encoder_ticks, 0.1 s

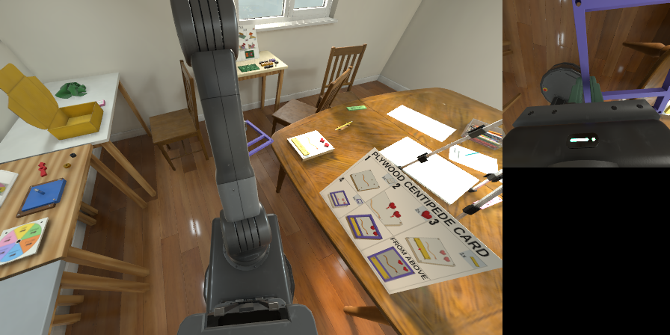R joints -11 38 95 0 47 -24, 520 26 136, 0 0 -100, 57 -82 0, 13. Torso joints 440. Base. Camera -93 -5 725, 61 -5 -79, -8 -100 0
1920,2477,3129,2049,2583,1779,13,440,0,0,2048

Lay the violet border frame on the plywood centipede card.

1919,2477,3130,2047,2582,1781,0,440,35,8,2019
